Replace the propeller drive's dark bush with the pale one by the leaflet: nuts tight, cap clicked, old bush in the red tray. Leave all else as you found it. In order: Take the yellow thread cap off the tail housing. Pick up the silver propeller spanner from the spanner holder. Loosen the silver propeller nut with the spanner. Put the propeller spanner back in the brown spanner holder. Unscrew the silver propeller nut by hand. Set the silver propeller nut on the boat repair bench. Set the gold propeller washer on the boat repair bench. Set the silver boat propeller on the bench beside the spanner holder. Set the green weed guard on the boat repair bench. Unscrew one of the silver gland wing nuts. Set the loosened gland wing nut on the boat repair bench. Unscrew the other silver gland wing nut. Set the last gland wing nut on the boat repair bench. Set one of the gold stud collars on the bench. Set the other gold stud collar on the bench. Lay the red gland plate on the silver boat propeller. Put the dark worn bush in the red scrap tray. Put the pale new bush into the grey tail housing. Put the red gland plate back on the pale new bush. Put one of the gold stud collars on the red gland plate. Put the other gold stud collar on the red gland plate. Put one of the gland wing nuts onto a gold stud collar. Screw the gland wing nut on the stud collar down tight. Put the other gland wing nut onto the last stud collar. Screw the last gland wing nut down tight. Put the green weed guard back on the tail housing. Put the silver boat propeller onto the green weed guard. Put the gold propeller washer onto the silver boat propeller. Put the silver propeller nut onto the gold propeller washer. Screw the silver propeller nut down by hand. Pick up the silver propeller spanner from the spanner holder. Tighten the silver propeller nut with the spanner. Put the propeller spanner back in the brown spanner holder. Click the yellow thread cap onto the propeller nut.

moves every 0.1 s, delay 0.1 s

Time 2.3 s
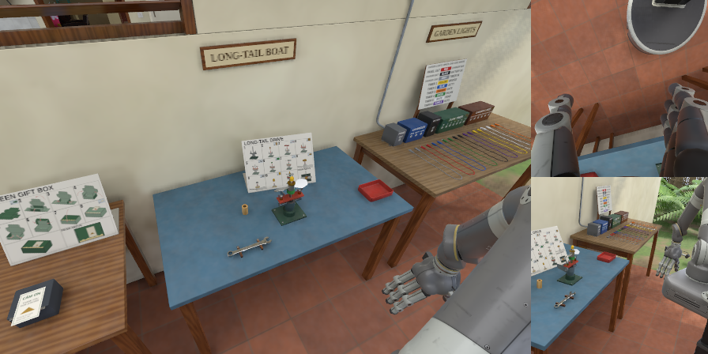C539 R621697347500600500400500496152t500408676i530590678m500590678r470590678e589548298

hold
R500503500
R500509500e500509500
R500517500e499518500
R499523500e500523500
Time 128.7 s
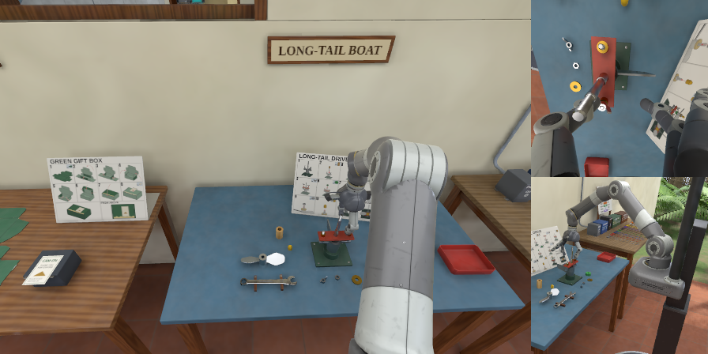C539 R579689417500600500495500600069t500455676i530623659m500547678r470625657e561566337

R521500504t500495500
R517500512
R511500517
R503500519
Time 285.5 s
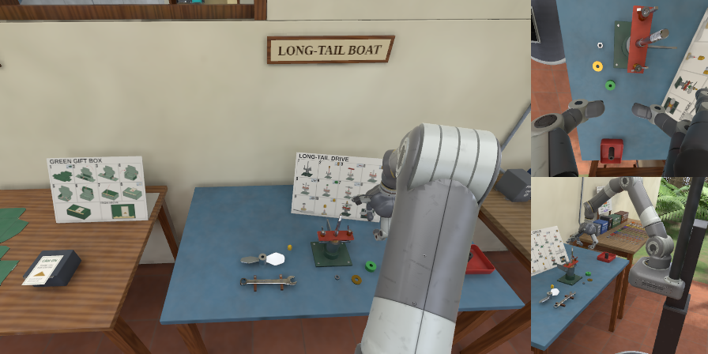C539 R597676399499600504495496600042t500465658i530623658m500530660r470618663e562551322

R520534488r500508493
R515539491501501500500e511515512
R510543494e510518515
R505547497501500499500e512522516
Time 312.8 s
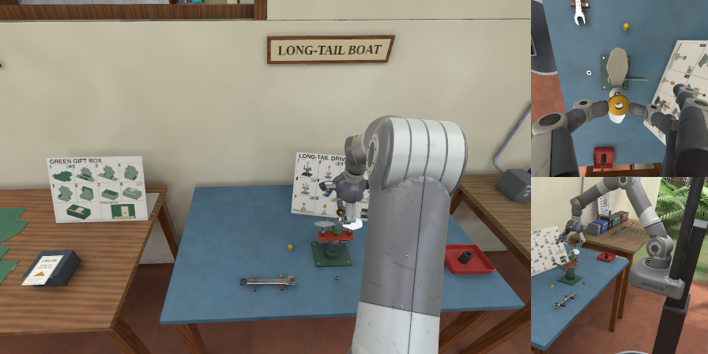C539 R569668410500600506495494600030t500471658i530597676m500524661r470595676e551549322

R499503499499500500500
R500505499
R500506500
R500509500
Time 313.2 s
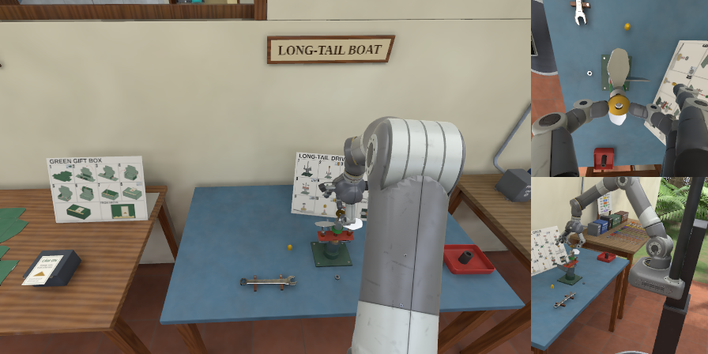C539 R569669409500600505495495600030t500471658i530597676m500524661r470595676e551549323

R500512500
R500514500
R500513500
R500509500
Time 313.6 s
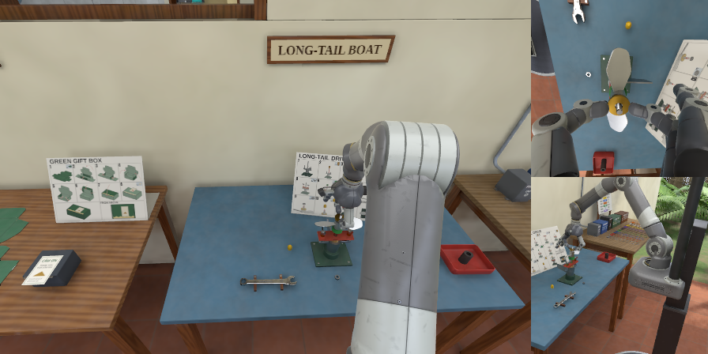C539 R569675409500600505495495600030t500471658i530597676m500524661r470595676e551551325

R500506500
hold
hold
hold
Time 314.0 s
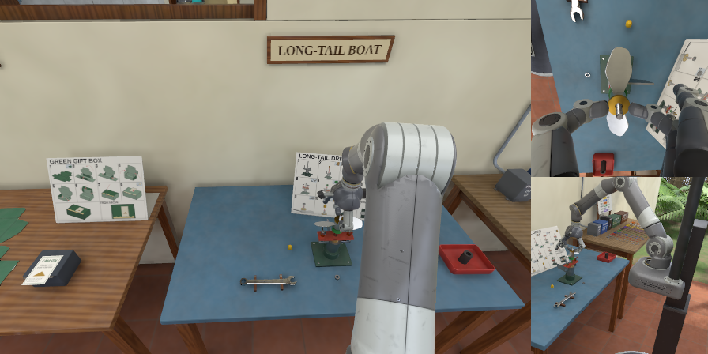C539 R569677409500600505495495600030t500471658i530597676m500524660r470595676e551552326

R500501499
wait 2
R500500500t500503499i500499500m500495498r500499500
Rt500501499m500498499r500499500
R500499500t500499500i500501500m500501500r500501500
R500498500t500498500i500501500m500502500r500501500
R500492500t500496500m500504500
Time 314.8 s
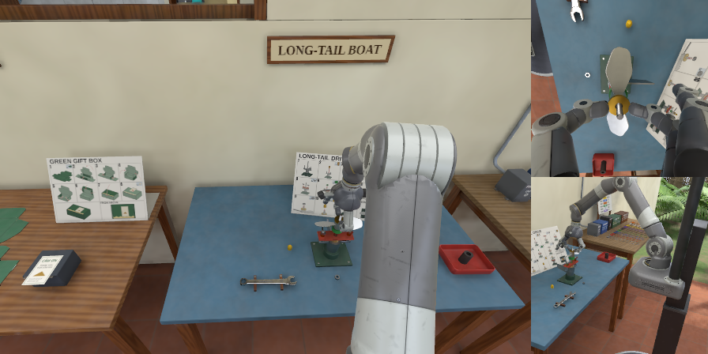C539 R569677409500600505495495600030t500471658i530597676m500525661r470595676e551552326

R500485499500498500500t500497500i500509495m500505500r500509495
R500478496500492500500i500515491r500516491
R501474491500485500500i500520487r500521487
R501479481500479500500i500518487r500519487
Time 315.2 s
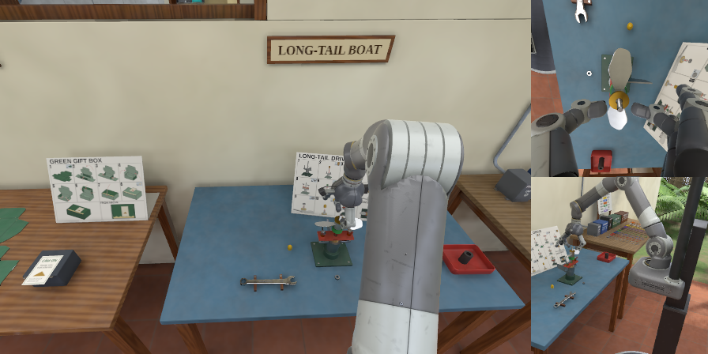C539 R569671409499600506490494599037t500468658i530604672m500529661r470603673e551549323

R501488473500474500500i500513490r500513490
R502498468500469500500r500508493
R502505465500466500500i500504496r500505496
R501509465499464500500
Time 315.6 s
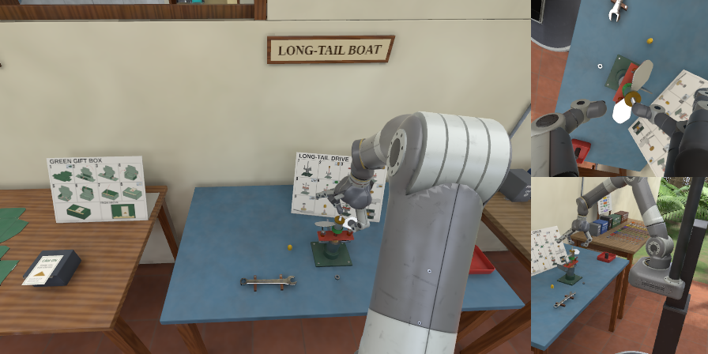C539 R570665398498600506452494588039t500468658i530622659m500530661r470621660e554542313

R501511468499465501500
R501515476499468501500
R501520484500471500500
R501529492500470500500
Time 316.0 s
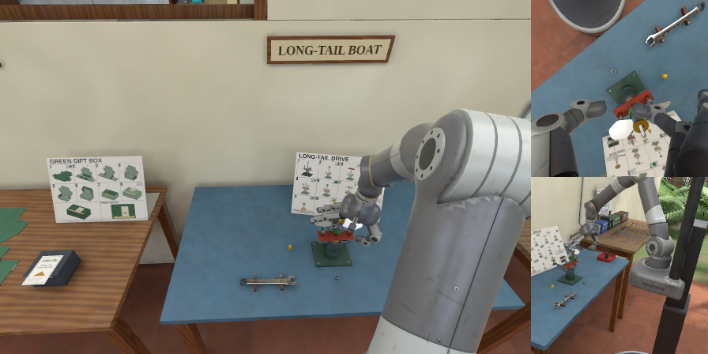C539 R570670385494600504414493551039t500468658i530624657m500530661r470625657e559539306

R500537498499468500500
R500546500499471500500
R501552501500477500500
R500554500501487501500
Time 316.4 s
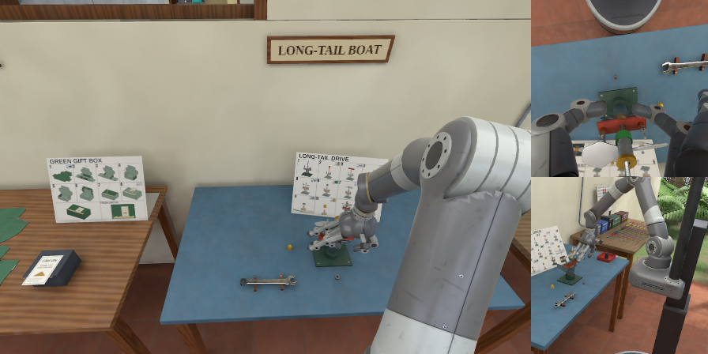C539 R570683382494600500401494512039t500468658i530624657m500530661r470624657e566546314

R500553500
R500549500e504527528
R500543500e501525525
R500531500e502519517
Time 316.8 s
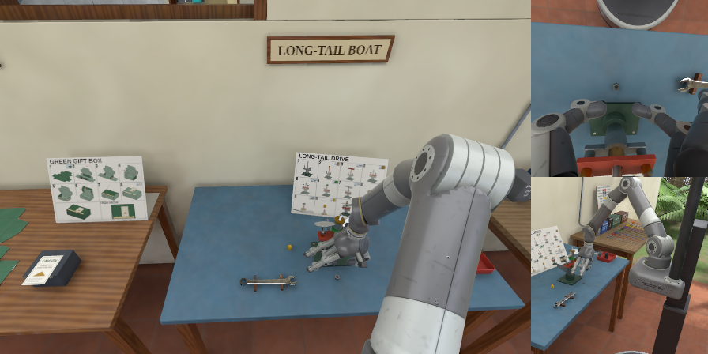C539 R570710382492600499400492495039t500468658i530624657m500530661r470624657e572559327

R501518500e502511509
R501507500e500505504
R500502500e500501501
hold
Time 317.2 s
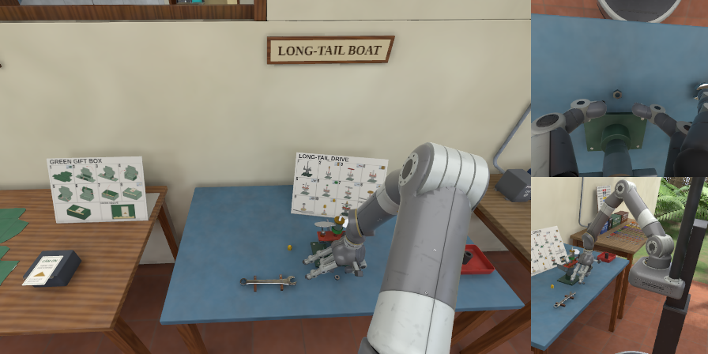C539 R570719382492600500400492496039t500468658i530624657m500530661r470624657e572565332

hold
hold
R499504500t500505500m500494499
R499510500500499500500
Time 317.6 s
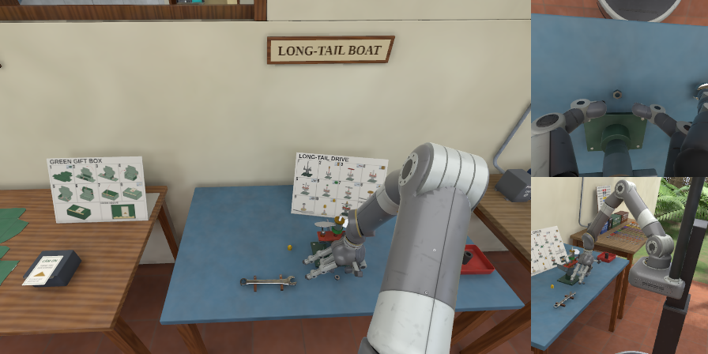C539 R570720382493600500400493496039t500468658i530624657m500530661r470624657e573566332

R499515500500498500500t500505500
R500516500500498499500t500503500m500495500
R500515499t500503500
R499513500500499500500
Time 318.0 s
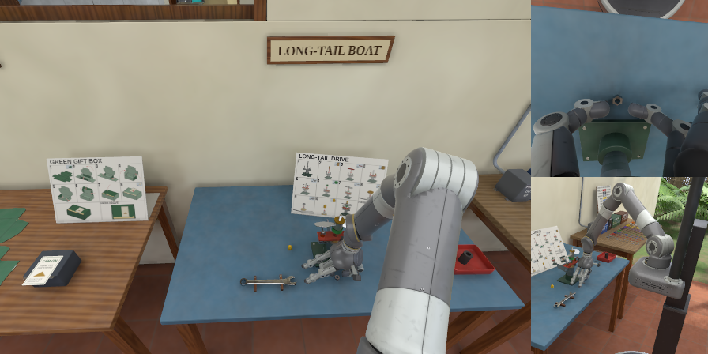C539 R570726382493600499400493494027t500473658i530624657m500523660r470624657e573570335

R500509500t500499500m500499500
R501506500t500501499i500498502m500496499r500499501
R500503500t500502500i500501500m500500501r500500499
Rt500502499i500500501m500498499r500499500
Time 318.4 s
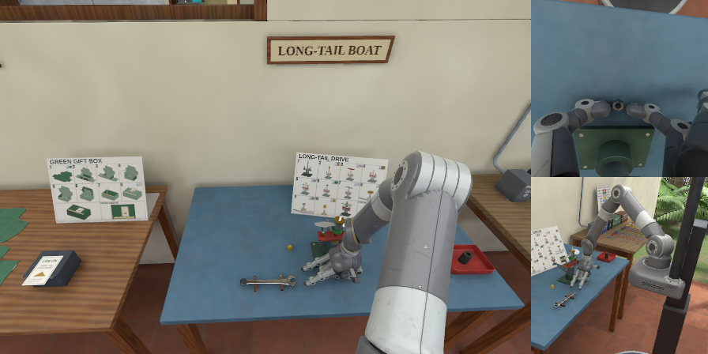C539 R570730382493600499400493493023t500474658i530624657m500520660r470624657e573573337

Rt500502500i500501499m500502500r500501499
Rr500505496
Ri500501499r500505496
Ri500503497
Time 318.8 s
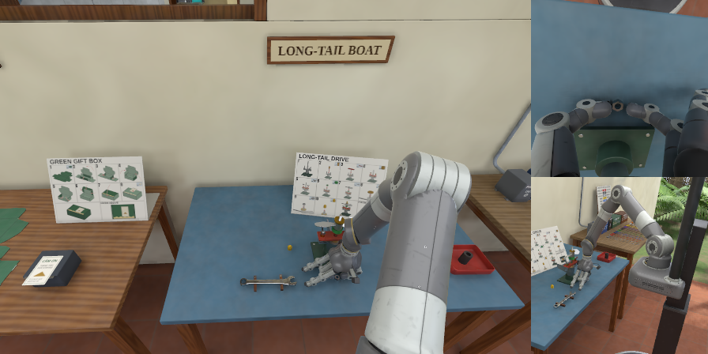C539 R570730382493600499400493493022t500476658i530621660m500521660r470623658e573573337

Ri500503497
Ri500504496
Rt500504500i500503497m500496500
Rt500505500m500495500
hold
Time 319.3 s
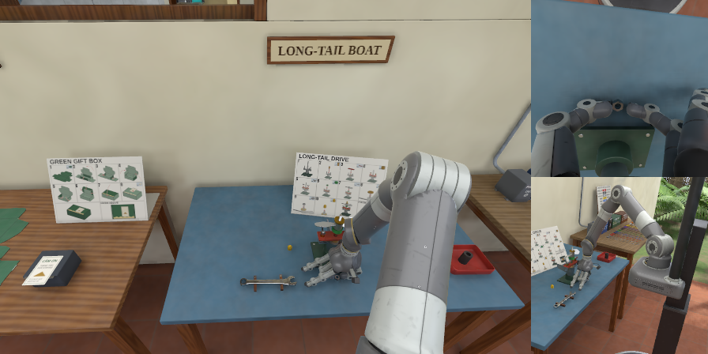C539 R570730382493600499400493493020t500477658i530621660m500520660r470623658e573573337

Rt500504500m500495500
Rt500503500m500495500
Rt500503500
Rt500501500m500500501
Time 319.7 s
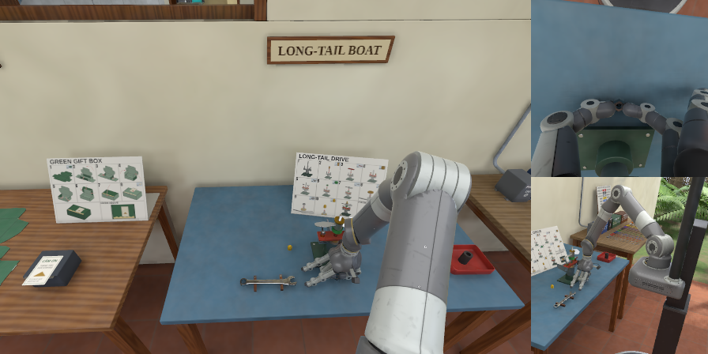C539 R570730382493600499400493493010t500481658i530621661m500515660r470623658e573573337

Rt500500499i500503497m500498499r500501499
Rt500502498i500500499m500495497r500498502
R500498500i500498501r500496504
R500494500t500503499i500498502m500494498r500495504
R500485500t500504498i500499501m500494497r500494505
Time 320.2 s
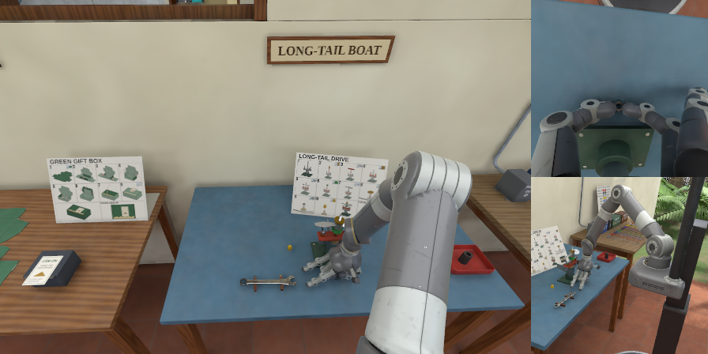C539 R570730382493600499400493493010t500481658i530617664m500514660r470621660e573573337

R500476500500499500500i500499501m500493497r500494505
R500464501500498500500t500505497i500497502m500492496r500492506
R500454501500496500500i500495503
R500449504500495500500
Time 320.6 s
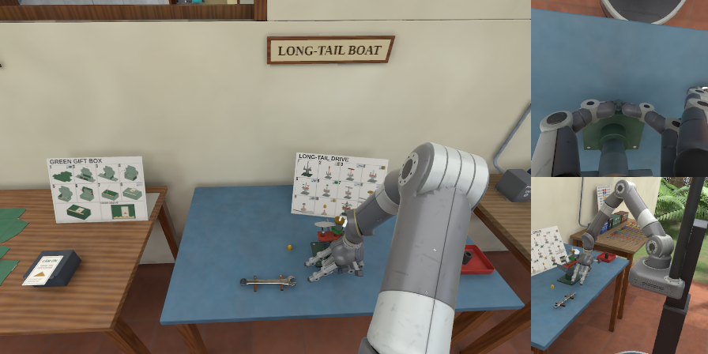C539 R570719382493600499401493491010t500481658i530614666m500514660r470614666e572565332

R499448506499494500500i500494504r500496503
R500449510499493500500i500492505r500496503
R500450515499492501500
R500452520499492501500r500499500
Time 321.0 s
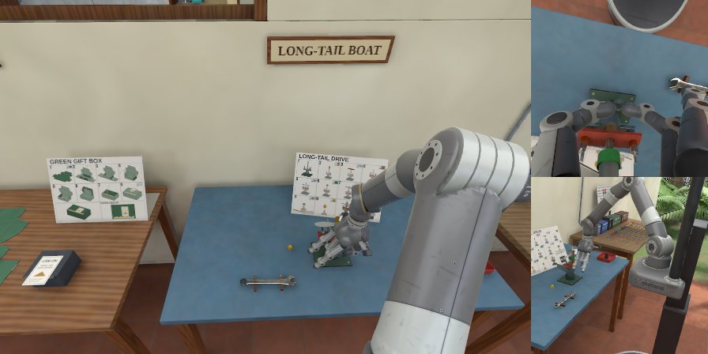C539 R570694386494600499402494481009t500481658i530605672m500514660r470608670e570553321

R499455524499493500500
R498458528499494500500i500497501
R499460531500494500500r500496502
R500465531500495500500i500497501r500493504
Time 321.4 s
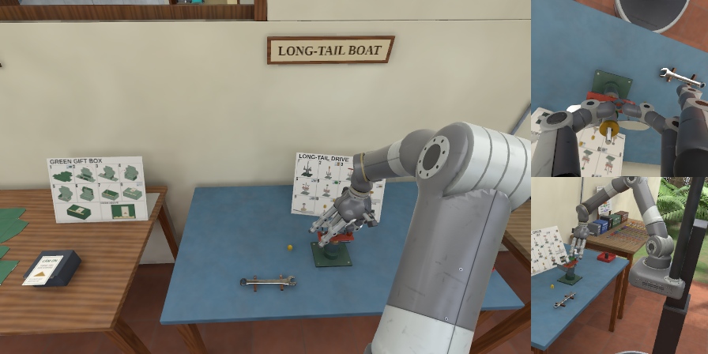C539 R569676395494600498404493472009t500481658i530602674m500514660r470607670e568549317

R499472529500496500500i500496502
R498486523500497500500i500496502r500495503
R499498517500498500500
R501506509
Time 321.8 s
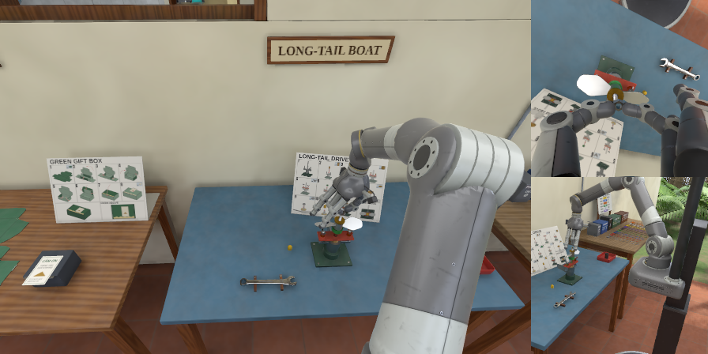C539 R569665408494600498407493465009t500481658i530597676m500514660r470600674e567551320

R500509503
R500506500500500500500
hold
R500501500
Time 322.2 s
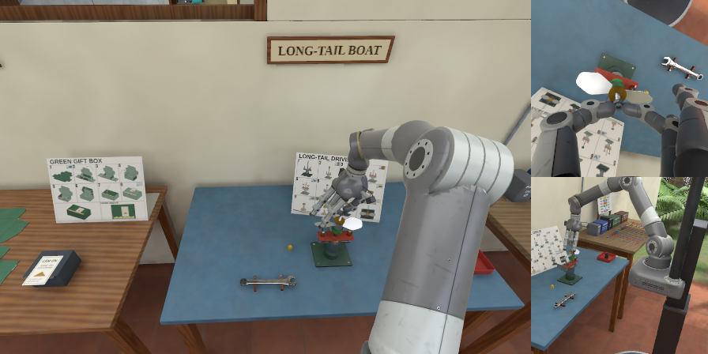C539 R569667409494600497407493465009t500481658i530596676m500514660r470599675e567554323

hold
hold
hold
R500502500
R500504500
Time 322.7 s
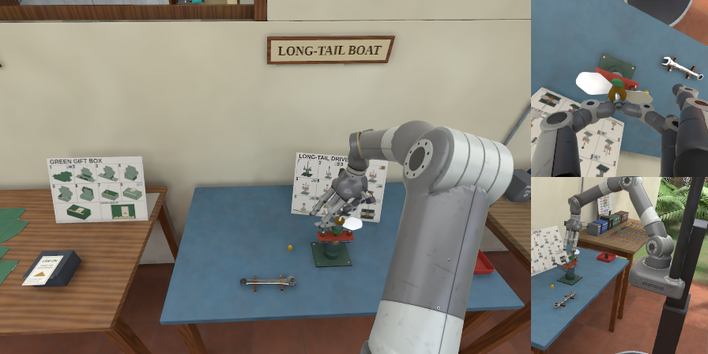C539 R569667409494600497407493465009t500481658i530596676m500514660r470599675e567554323

R500506500
R500506500
R500509499
R500511499
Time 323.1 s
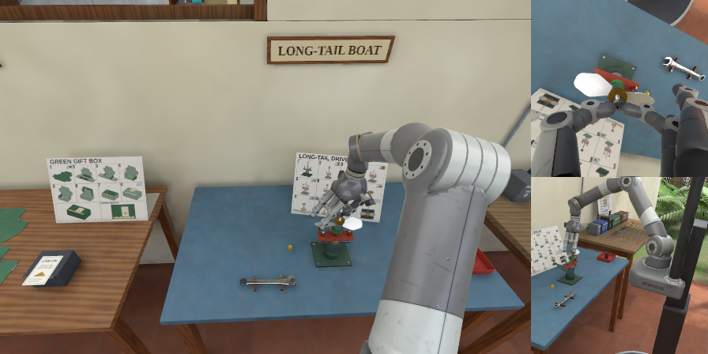C539 R569670409494600497407493465009t500481658i530596676m500514660r470599675e568555324

R500509500
R500506500
R500503500
hold
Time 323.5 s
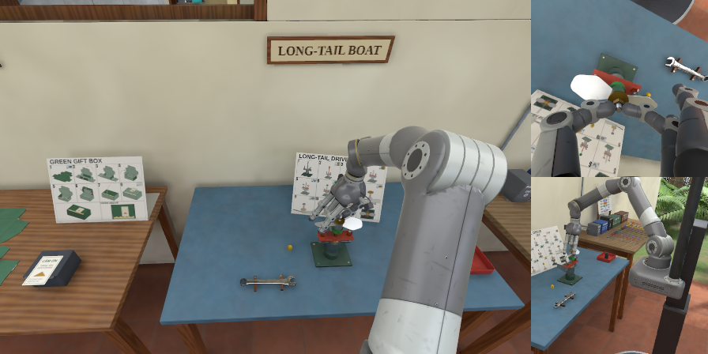C539 R569674409494600497407493465009t500481658i530596676m500514660r470599675e568556325

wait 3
R499501500500522501500
R499501500500544501500
R499501500500552500500
R499501500500553500500
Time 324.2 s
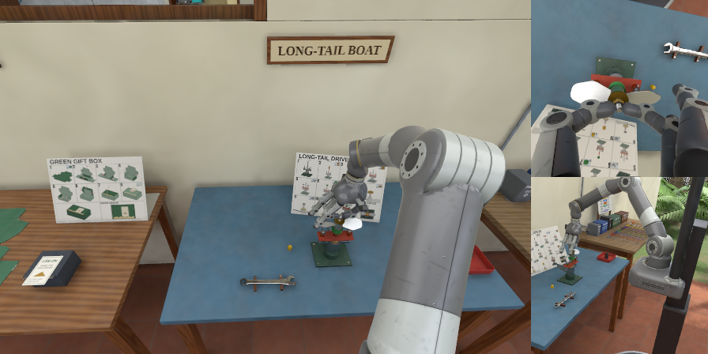C539 R569674409492600500400492496010t500481658i530596676m500514660r470599675e566555325

R499501500500552500500
R499501500500551500500
R499501500500550500500
R499501500500550500500
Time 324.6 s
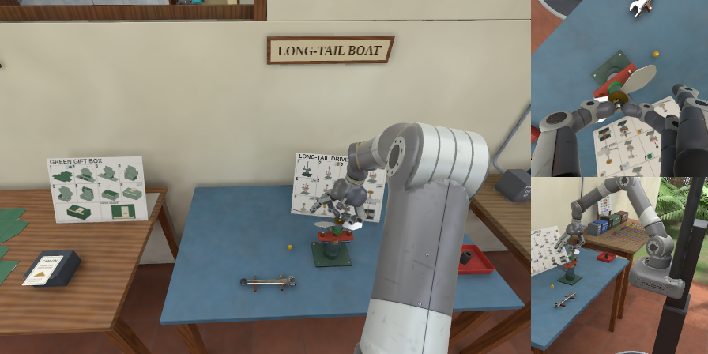C539 R569674410495600505427493568010t500481658i530596676m500514660r470599675e559552324

R499501500500550500500
R499501500500550500500
R499501500500551500500
R499501499500552500500
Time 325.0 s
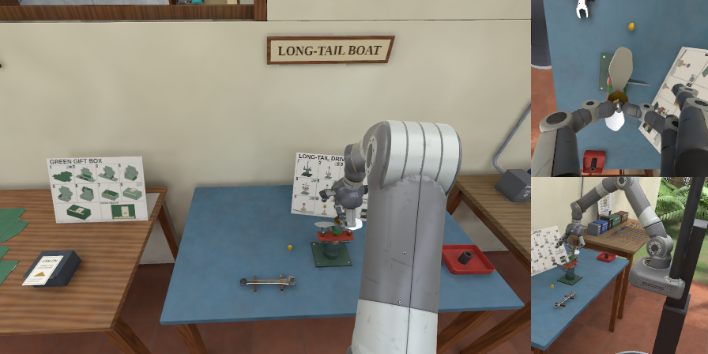C539 R569674410499600507485493599010t500481658i530596676m500514660r470599675e550551325

R499501499500552500500
R499501499500552500500
R499501499500552500500
R499501499500554500500t500505498i500498500m500491495
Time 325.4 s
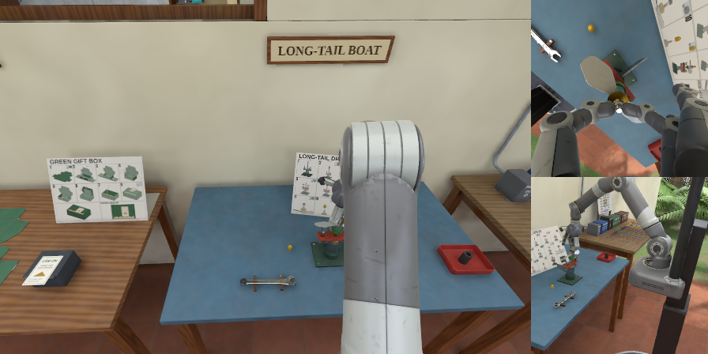C539 R569674410504600506560493580010t500481658i530596676m500514660r470599675e540552326

R499501499499555500500
R499501499499555500500
R500501499500555500500
R499501499500555499500
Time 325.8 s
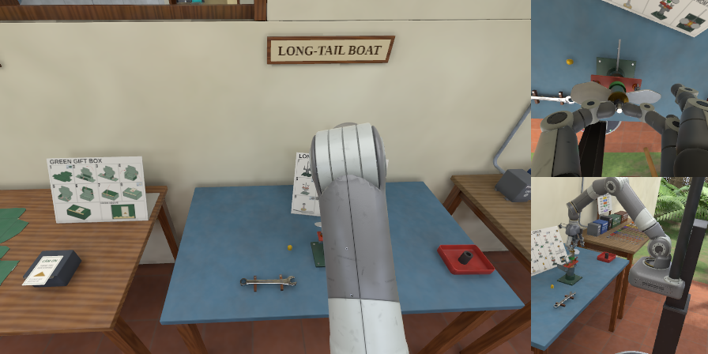C539 R570674409507600500600493499010t500482658i530594676m500515660r470599675e531556330

R499501499500555499500e478517511
R499501499500555500500
R499501499500555500500
R499501499500555500500
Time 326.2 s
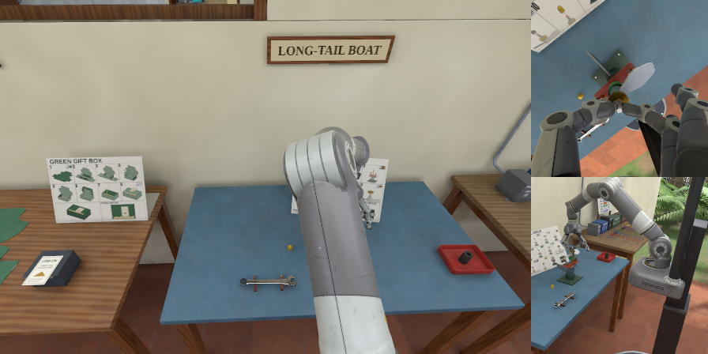C539 R570674409505600495566493425010t500482658i530594676m500515660r470599675e523563335

R499501499500552500500
R499501499500532500500
R499501499499511500500
hold
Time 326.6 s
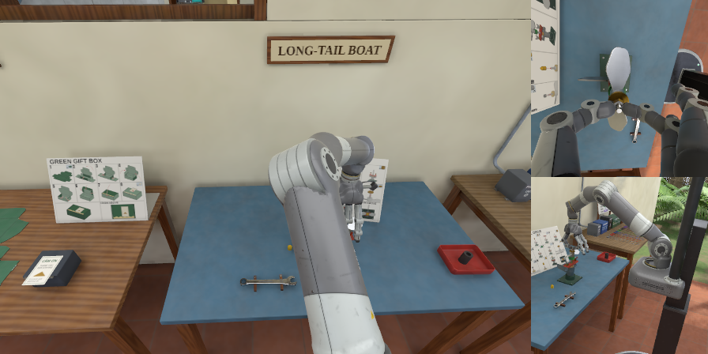C539 R569674409500600493503493400009t500481658i530594676m500514660r470599675e518568337

hold
R500500500500500500500
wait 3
R499500499500499500500t500504499m500492496
R499501499500498500500t500502499m500497498
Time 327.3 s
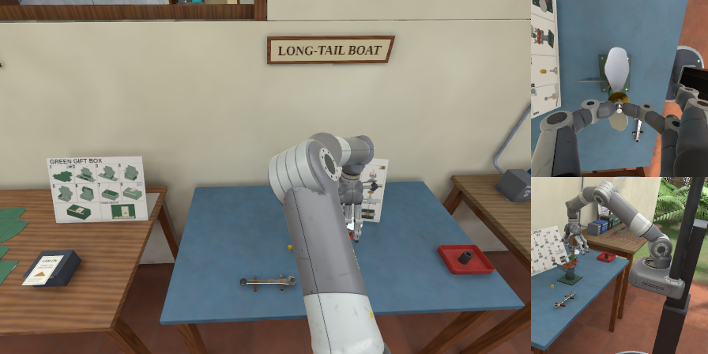C539 R569674409500600493501493400009t500481658i530594676m500514660r470599675e518569338

R499501499500497500500t500499500m500501500
R499501499500492500500t500498500m500502500
R499501499500474500500t500497500m500504500
R501500500500454500500t500496500m500505500
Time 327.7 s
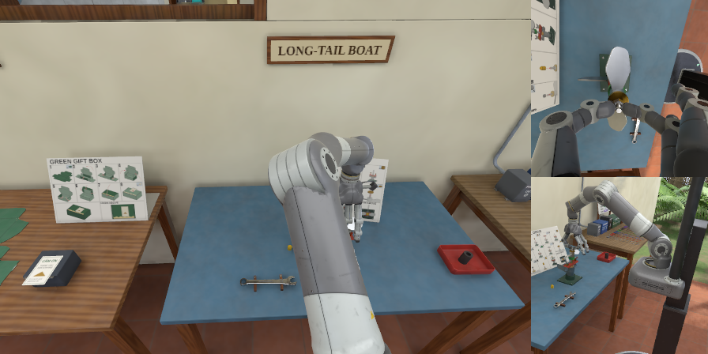C539 R569674409501600493508493401011t500480658i530594676m500514660r470599675e518568337

R501500500500445500500i500502499r500502499
R501500500500444500500i500507497m500503500r500506497
R500499500500444500500t500500499i500518490r500514491
R500499501500444500500t500501500i500518490r500518488
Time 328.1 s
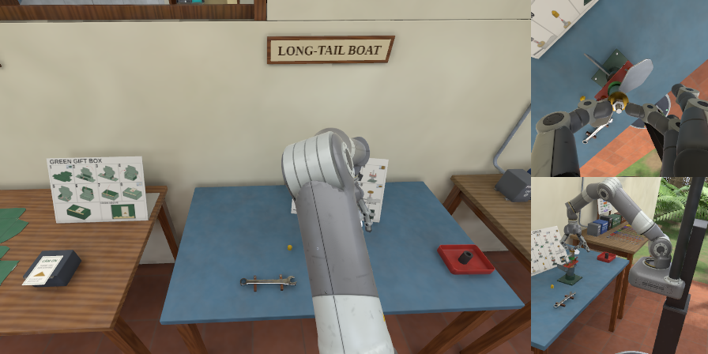C539 R569675409505600495575493435019t500477658i530596675m500519660r470601674e524562334

R500500500500445500500i500516490r500516489
R500500500500445500500i500512492r500511491
R500499500500445500500i500510493r500506494
R500499500500446500500i500508493r500505496
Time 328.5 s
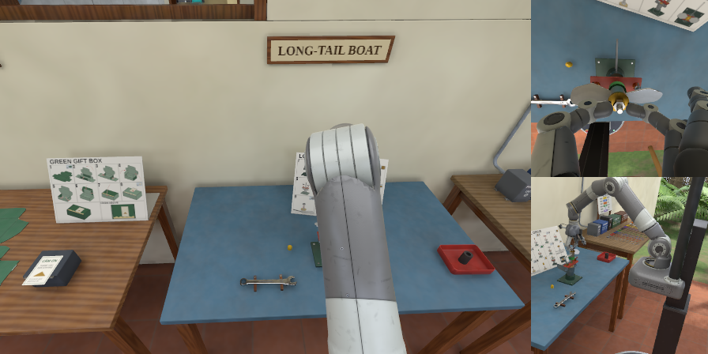C539 R569675409507600501599493515019t500478658i530616664m500520660r470619662e532555330

R500500500500447501500i500505496r500505496
R500500500500448501500
R500499501500448500500r500505496
R500500500500449500500
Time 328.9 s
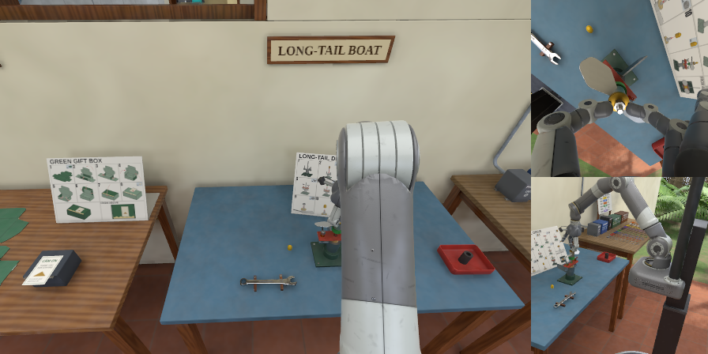C539 R569674409504600506556493583019t500478658i530625657m500520660r470622660e542552326

R500500500500449500500
R500500500500449501500r500502498
R500500500500450501500
R500500500500450500500
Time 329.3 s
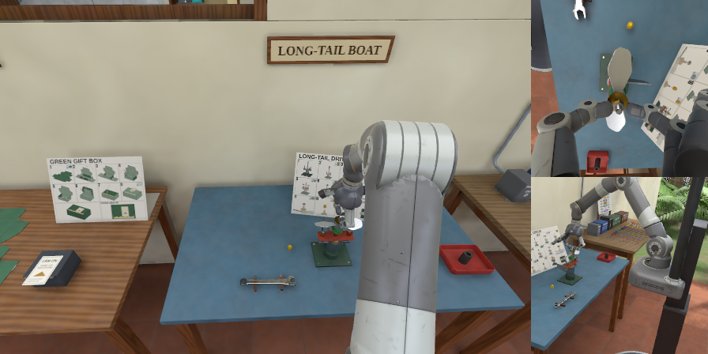C539 R569674410499600507480493598019t500478658i530624657m500520660r470623659e552551324

R500500500500450500500r500503497
R500500500500449500500
R500500499500449500500
R500500499500449500500
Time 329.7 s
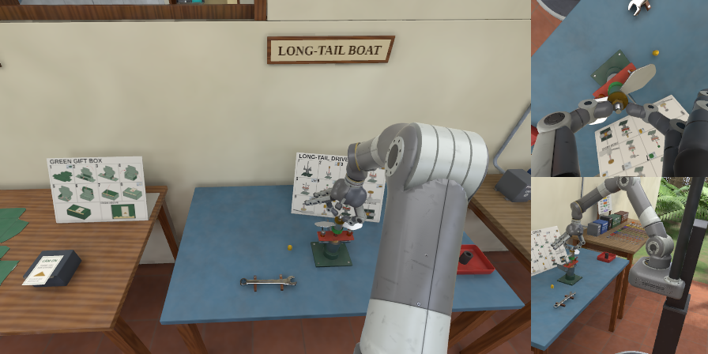C539 R569674409494600504417493555019t500478658i530624657m500520660r470622659e561552324

R500500500500450500500
R500500500499450500500
R500501500499450500500
R500500500500463500500
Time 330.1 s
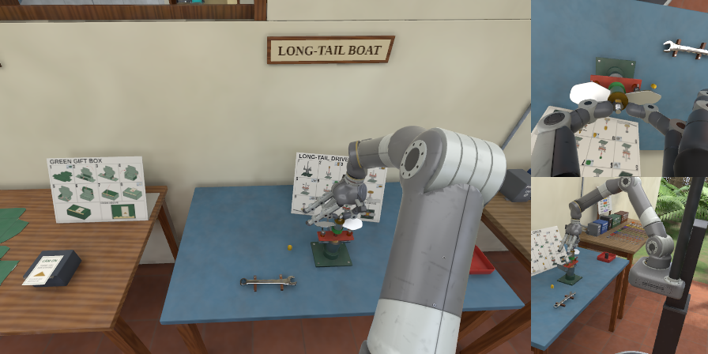C539 R569674409493600499402493480019t500478658i530624657m500520660r470622659e567555325

R500500499500484500500
hold
hold
Rt500501500m500499500r500503497
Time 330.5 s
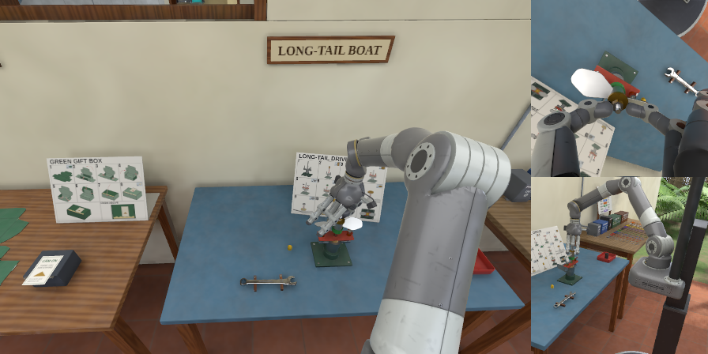C539 R569674409494600496415493448019t500478658i530624657m500520660r470622659e570557325

Rt500505500m500495500
hold
Rt500499500m500495500r500503497
R499500500t500499500m500495500
Rm500495500
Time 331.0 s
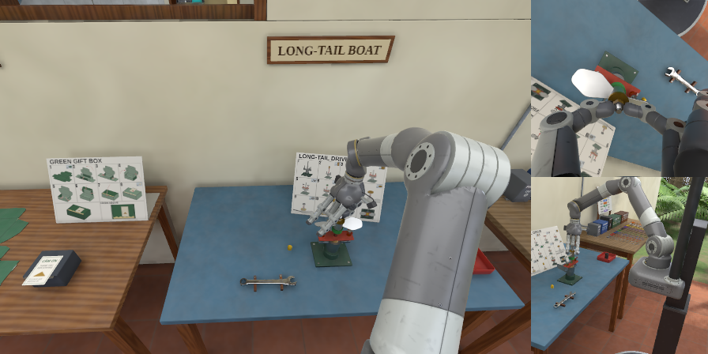C539 R569674409494600496414493449012t500480658i530624657m500516660r470621660e570557325

Rt500499500m500495500
Rt500501499m500499499
Rt500503498i500499501m500497497r500502498
Rt500504498i500496504m500496497r500499501
Rt500504499i500494505r500497502
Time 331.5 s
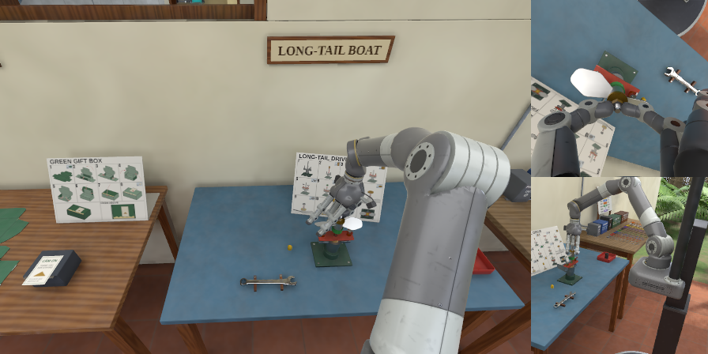C539 R569674409494600496414493449010t500479658i530624657m500512660r470621661e570557325

R500500500500513500500t500504499i500493505m500495498r500497502
R500500500500535500500i500493505m500494497r500496503
R500501500500548500500t500505498i500492506m500493497r500492506
R500501500500551500500i500492505m500492496
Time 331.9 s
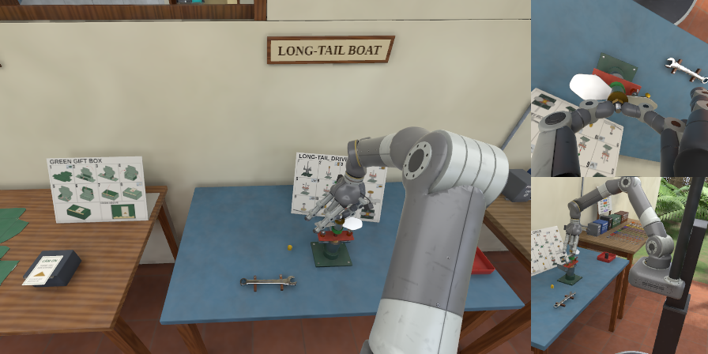C539 R569674409494600497407493463010t500480658i530617663m500513660r470617663e568556325

R500501500500552500500t500505498i500492505r500492505
R500501499500552500500i500492505r500493504
R500501499500551500500i500492505r500493504
R500501499500551500500i500492505m500491496r500492504
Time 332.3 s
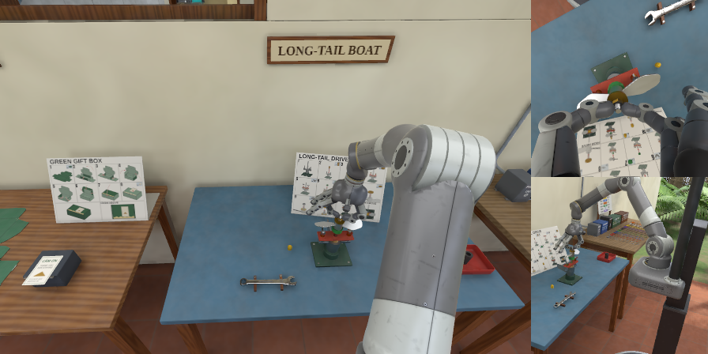C539 R569674410494600504413493549010t500480658i530607670m500513660r470607670e562553324

R500501499500551500500i500492504r500492504
R500501499500551500500
R500501499500551500500i500496502r500494503
R499501498500551500500i500497501
